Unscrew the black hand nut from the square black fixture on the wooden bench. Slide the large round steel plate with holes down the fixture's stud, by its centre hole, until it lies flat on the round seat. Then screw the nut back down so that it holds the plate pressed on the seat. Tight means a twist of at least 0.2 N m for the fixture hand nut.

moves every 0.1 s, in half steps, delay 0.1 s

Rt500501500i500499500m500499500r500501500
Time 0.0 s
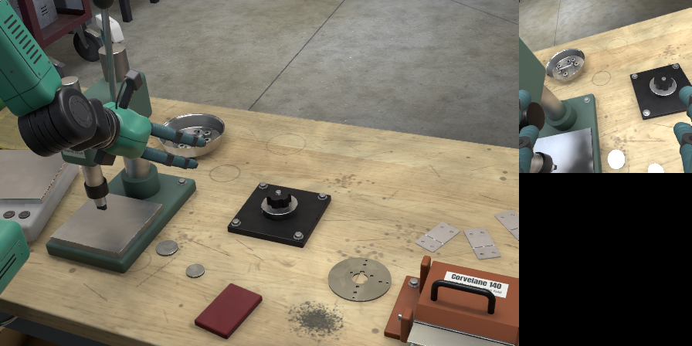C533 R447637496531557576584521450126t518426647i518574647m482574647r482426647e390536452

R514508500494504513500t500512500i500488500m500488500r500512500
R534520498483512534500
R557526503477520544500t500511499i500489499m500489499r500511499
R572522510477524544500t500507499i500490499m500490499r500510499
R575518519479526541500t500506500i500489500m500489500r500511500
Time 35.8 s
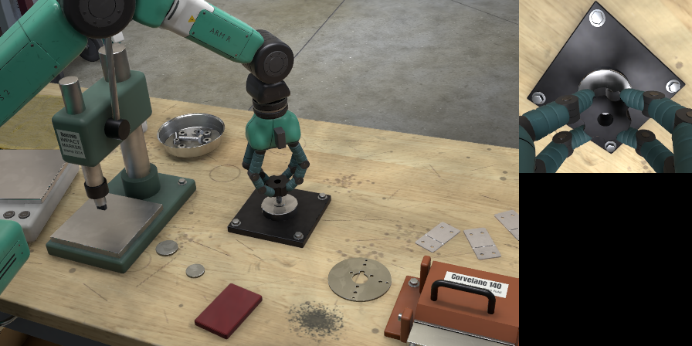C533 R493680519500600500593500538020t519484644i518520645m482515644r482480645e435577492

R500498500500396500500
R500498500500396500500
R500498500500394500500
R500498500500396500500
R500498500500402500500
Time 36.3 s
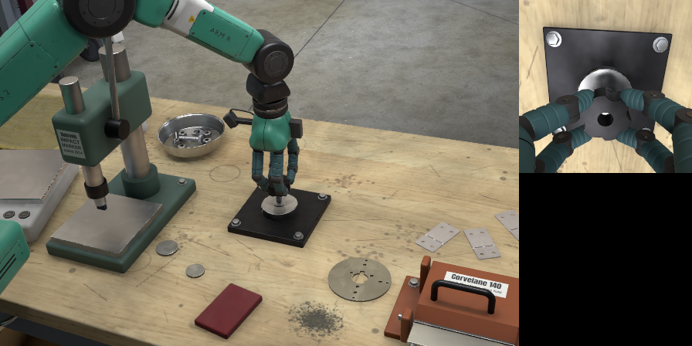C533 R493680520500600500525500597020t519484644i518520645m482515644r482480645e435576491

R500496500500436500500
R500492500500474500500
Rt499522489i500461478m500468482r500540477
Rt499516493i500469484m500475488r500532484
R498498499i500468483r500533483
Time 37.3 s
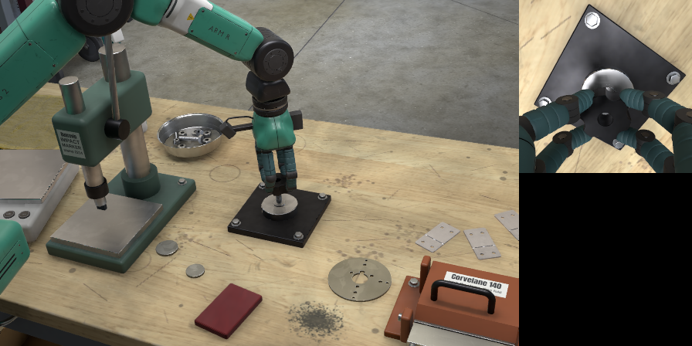C533 R493679518500600500485500599020t519484644i518520645m482516644r482480645e435576491

R493492441500572500500
R494502439499576502500
R494506439499574502500
R495508437500576500500
R493508436500576500500
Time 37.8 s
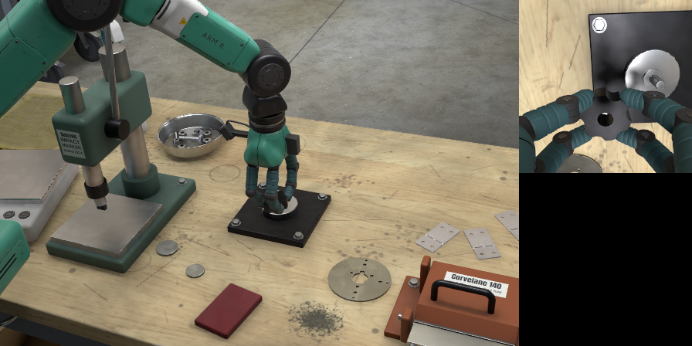C533 R491678503500600500548500588020t519484644i518520645m482516644r482480645e434570483

R494510439500574500500
R493514441498574499500
R493522444497576501500
R494530449500574500500
R497542460500574500500
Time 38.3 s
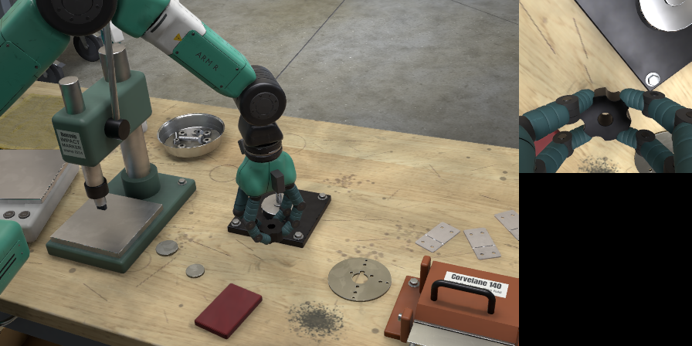C533 R489683487500600500592500538020t519484644i518520645m482516644r482480645e435568475

R498550473500574500500
R499550487500560500500
R499542494500536500500
R498526499500516500500t499513495i501476490m500481492r501524490
R500512500500506500500t500499500i500499500m500499500r500501500
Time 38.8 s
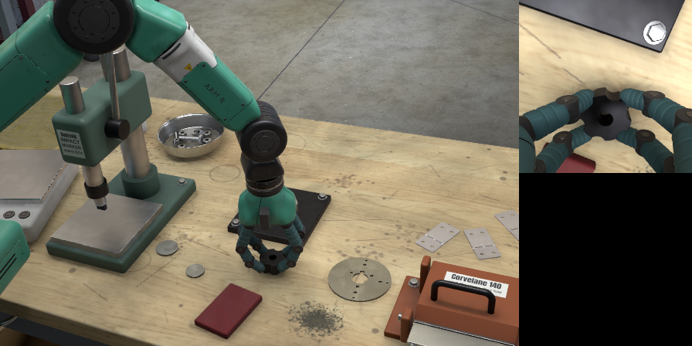C533 R489694482500600500600500490020t519484644i518520645m482516644r482480645e440574472

R500502500t500498500i500502500m500502500r500498500
R500500500t500496500i500504500m500504500r500497500
Rt500489501i500510500m500512501r500491500
Rt499482502i500516501m500520502r500485501
Rt499481502i500513501m500518502r500485501
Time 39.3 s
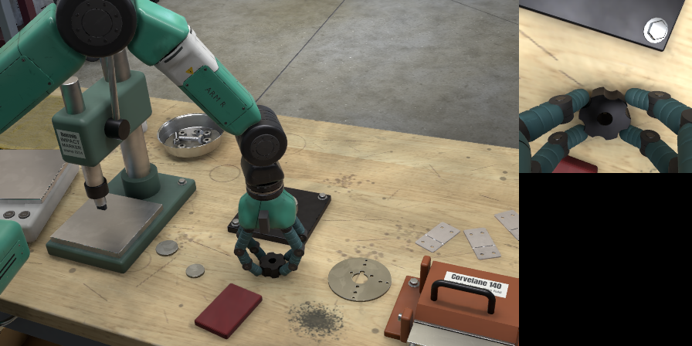C533 R489695482500600500599500489036t519476645i518527646m482523645r482473646e441575472

Rt499491501i500506501m500510501r500493500
R500498500t500497500i500502500m500504500r500497500
R500484500501502498500t500488500i500513500m500513500r500488500
R503464499502506497500t500477500i500523500m500524500r500477500
R515446495510522488500
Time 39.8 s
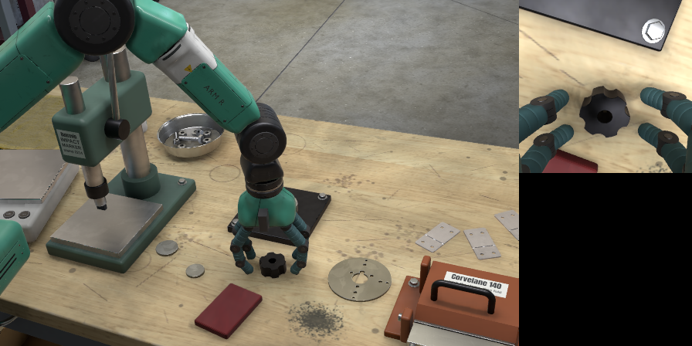C533 R489693482501600501599499488070t518456647i518543647m482542647r482457647e440574472

R533438490518538479500
R558452483526550474500
R579476479532552473500i500502500
R588496478532550475500
R585500478533546478500
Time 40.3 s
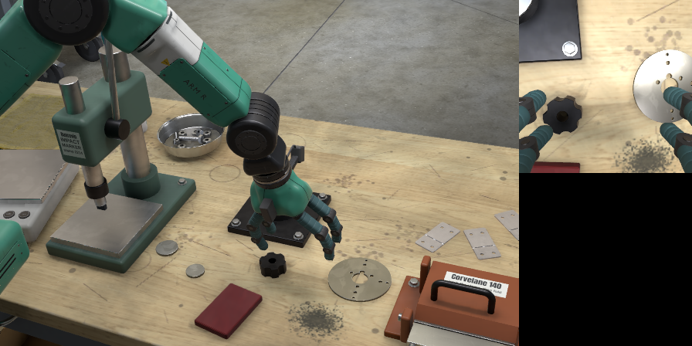C533 R503682479523596516586487451104t518440647i518560647m482560646r482440647e436567465

R577502480533542481500
R571508481533540481500
R568512482534536484500
R551522487530530486500
R533530493526524488500
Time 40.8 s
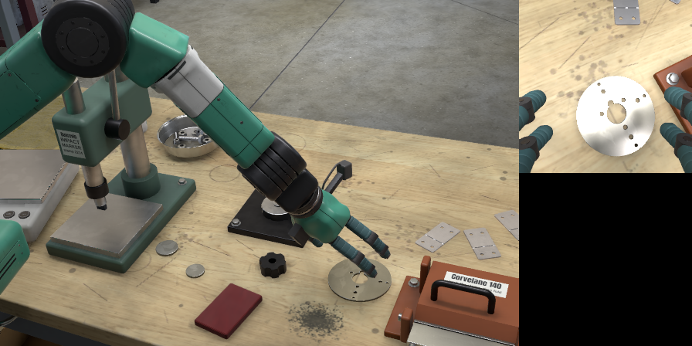C533 R522684474545584530562495422105t518440647i518560647m482560646r482440647e442574456

R514524497516516494500
hold
R502500501
hold
hold
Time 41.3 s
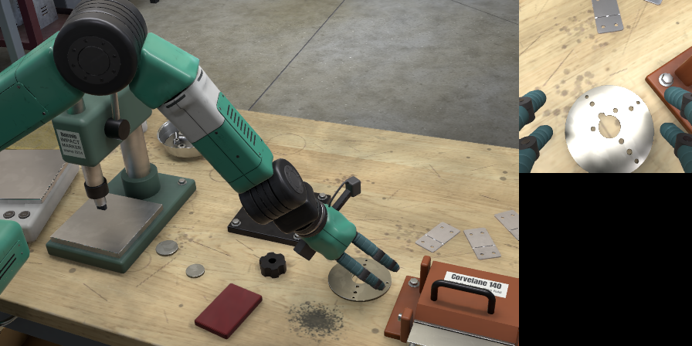C533 R525688474551579533554500416105t518440647i518560647m482560646r482440647e445579454

hold
R504510498
R508522495
R507526497
R503520499
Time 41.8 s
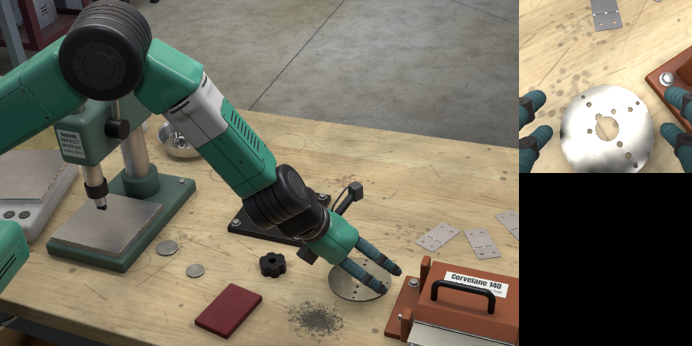C533 R526691473551579533554500416105t518440647i518560647m482560646r482440647e446581454

R500512500
R500508500t500507500i500494500m500494500r500506500
Rt500513500i500488500m500487500r500512500
R500502500i500488500r500512500
Rt500507500i500488500m500487500r500512500
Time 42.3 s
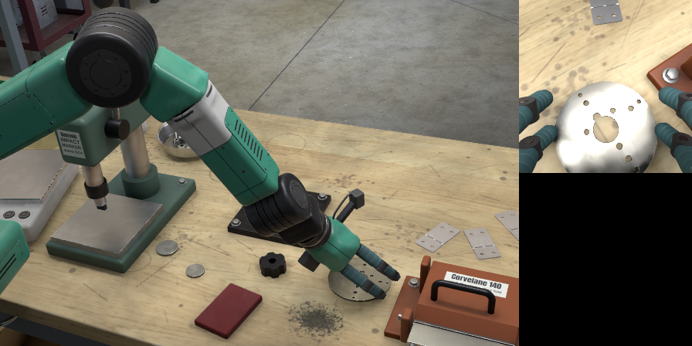C533 R526693473551579533554500416088t518449647i518553647m482553646r482447646e448584454

R500502500t500503500i500490500m500494500r500506500
Rt500503500i500495500m500499500r500501500
Rt500505500i500496500
Rt500498500i500495499m500494500r500506500
Rt500510499i500477496m500475498r500525498
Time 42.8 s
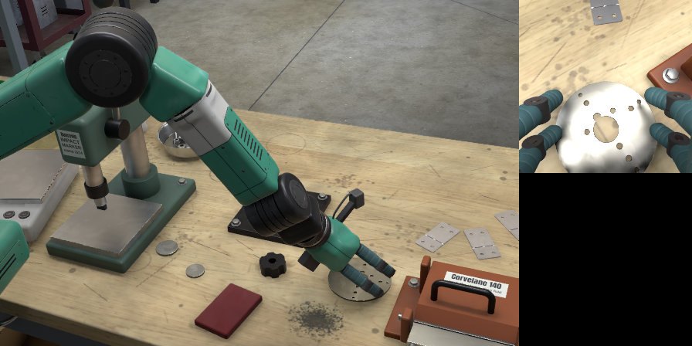C533 R526693473551579533554500416070t518456647i518542647m482550646r482450646e448584454

Rt500523496i500460488m500456491r500544491
Rt500533492i500454482m500444483r500556483
Rt500495500i500518503m500490500r500510500
Rt500483503m500489500r500512500
Rm500487500r500514500
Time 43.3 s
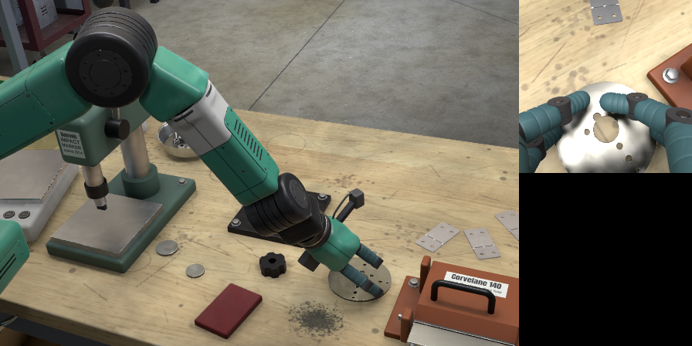C533 R526693473551579533554500416025t518473644i518514641m482550646r482450646e448584454

Rm500485500r500516500
R500494500m500483500r500518500
R500482500m500481499r500519499
R500462500500496500500m500479499r500521499
R499444502500492500500m500478498r500522498
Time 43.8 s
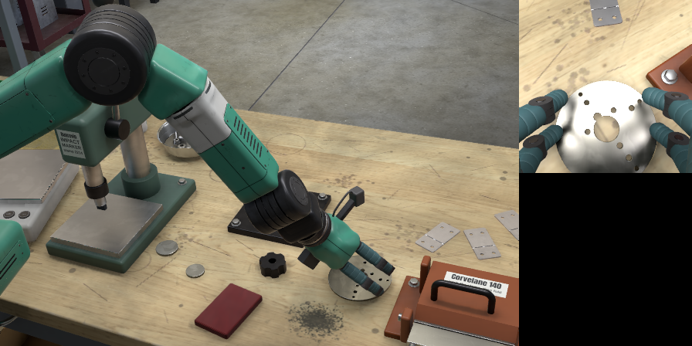C533 R526691473551579533555500416065t518459646i518540646m482550647r482450647e447583454

R494430510500488500500m500476498r500524498
R485422524500484500500m500474498r500526498
R468432546499482502500m500472497r500527497
R453452567499480502500m500471497r500529497
R444474581499480502500m500469496r500531496
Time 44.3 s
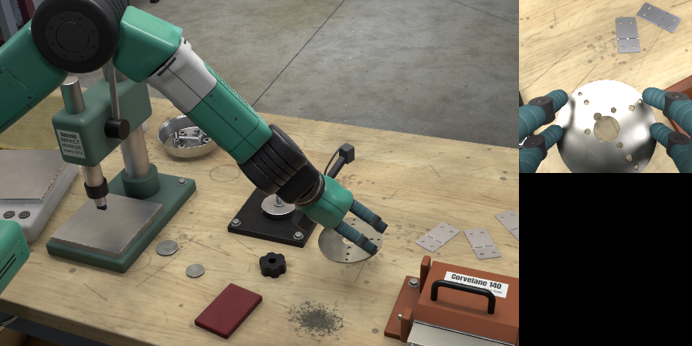C533 R521675480546580539565500424065t518459646i518541646m482550647r482450647e440572455

R441490586499480502500m500467495r500532495
R441498586500480500500m500465495r500534495
R441500586500480500500m500464494r500535494
R441500586502480501500m500462494r500537494
R442500584503478499500m500461493r500538493
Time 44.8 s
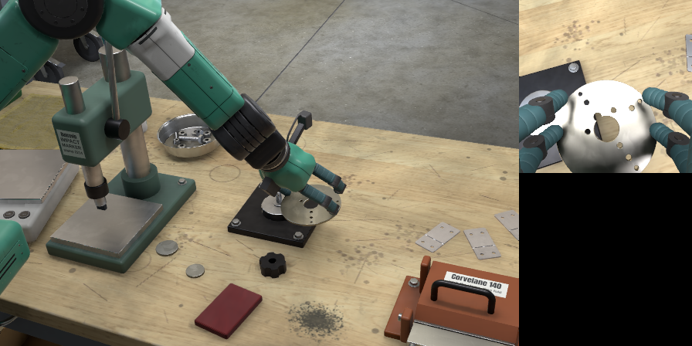C533 R506673503538580546577500436065t518459646i518541646m482550647r482450647e434565465

R446502577503480499500m500459492r500540492
R454506565501484498500m500458491r500541491
R466512550500488500500m500456491r500543491
R477518533502490501500m500455490r500544490
R488516516502494501500m500454490r500545490
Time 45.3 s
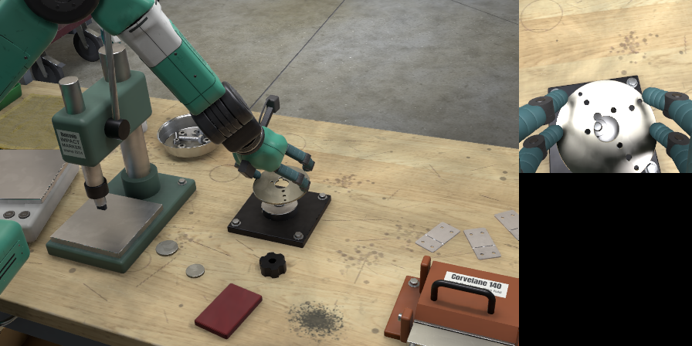C533 R495674520532579552586500448065t518459646i518541646m482550647r482450647e431564475

Rm500452489r500546489
Rr500547489
hold
hold
hold
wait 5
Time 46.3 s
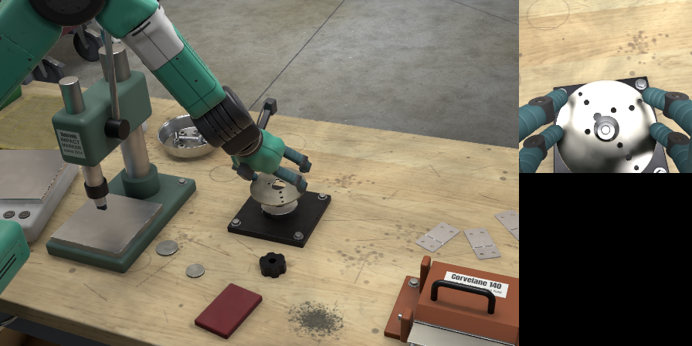C533 R494676521531579553587500450065t518459646i518541646m482550647r482450647e432565476

hold
R498510499
R497522501
R497528501
R498528499
R498522499
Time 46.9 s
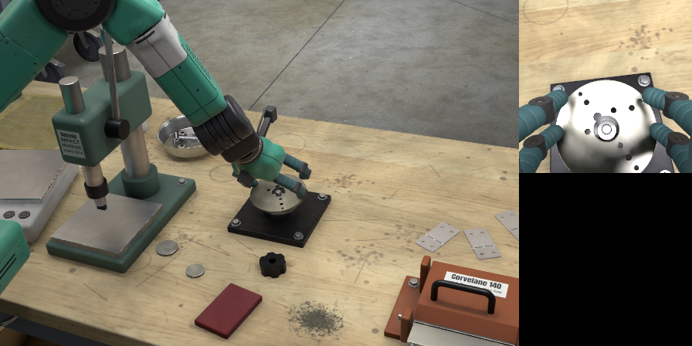C533 R493681521531579553587500450065t518459646i518541646m482550647r482450647e434567476

R500516500
R500508500
R500502500
hold
hold
hold
